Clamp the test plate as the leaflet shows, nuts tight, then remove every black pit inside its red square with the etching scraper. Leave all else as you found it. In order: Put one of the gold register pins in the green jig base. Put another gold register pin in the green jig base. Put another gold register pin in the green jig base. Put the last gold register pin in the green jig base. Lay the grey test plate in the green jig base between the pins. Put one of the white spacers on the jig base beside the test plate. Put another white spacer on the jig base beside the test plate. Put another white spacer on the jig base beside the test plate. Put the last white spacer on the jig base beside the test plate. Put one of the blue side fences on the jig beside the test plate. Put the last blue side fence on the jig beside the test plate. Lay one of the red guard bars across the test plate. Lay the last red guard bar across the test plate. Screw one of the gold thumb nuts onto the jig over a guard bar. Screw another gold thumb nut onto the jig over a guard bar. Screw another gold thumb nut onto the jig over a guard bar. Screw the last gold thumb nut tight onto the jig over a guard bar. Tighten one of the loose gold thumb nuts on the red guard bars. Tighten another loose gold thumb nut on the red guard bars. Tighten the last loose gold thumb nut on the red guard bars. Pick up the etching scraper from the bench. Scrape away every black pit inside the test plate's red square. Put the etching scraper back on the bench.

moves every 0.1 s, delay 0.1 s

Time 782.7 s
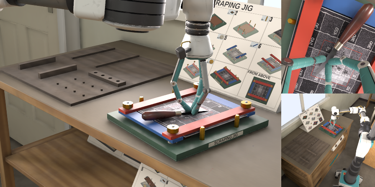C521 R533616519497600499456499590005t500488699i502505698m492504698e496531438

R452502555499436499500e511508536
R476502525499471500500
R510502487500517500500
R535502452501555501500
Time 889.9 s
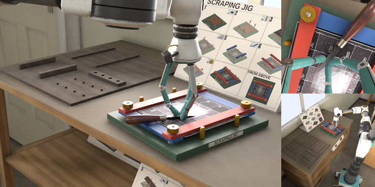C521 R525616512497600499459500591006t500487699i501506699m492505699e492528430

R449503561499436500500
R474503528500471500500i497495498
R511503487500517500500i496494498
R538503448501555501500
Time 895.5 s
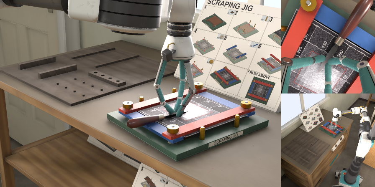C521 R517616523498600497426500567005t500486699i502504699m493504698e495532437

R506502494500509500500
R534503459501544500500
R542502442501557501500
R531502451500545500500
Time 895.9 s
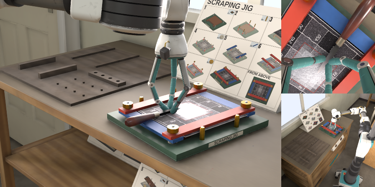C521 R521616518498600498443500582006t500488699i502506699m492506699e493529432

R517502470500527500500
hold
hold
hold
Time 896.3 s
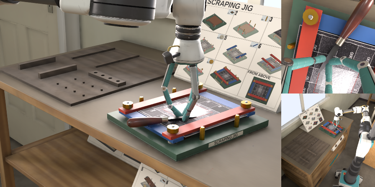C521 R526616511497600499463500593006t500488699i502506699m493506699e491526428

hold
R487502520499482500500
R473502541499462500500
R455502557500445500500
R451502553500445500500
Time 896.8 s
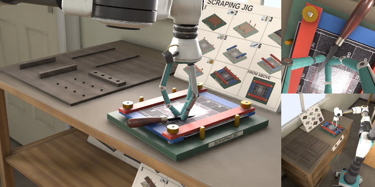C521 R522616517498600498444500583005t500486699i502505699m493505699e494531434

R478502520500479501500
R515502482500521501500
R540503446500557501500
R542503432500565500500
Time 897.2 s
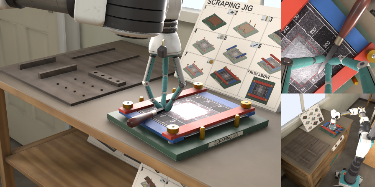C521 R517616523498600498430500571005t500487699i502506699m493505699e494531435

R518503467500530500500
R490502516500483500500
R461502554500445500500
R448502562499435500500e516525541
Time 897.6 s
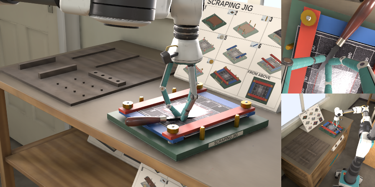C521 R523616515498600499451500587005t500486699i502505699m492504699e494530433

R474502528500471500500
R511502486500517500500
R539503448500555501500
R542503433500564501500
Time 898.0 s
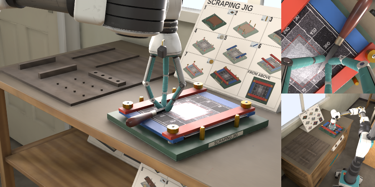C521 R517616523498600498430500572005t500487699i502506699m493505699e494531434

R518503468500529501500
R490502516500483500500
R460502554500445500500
R448502561499436500500
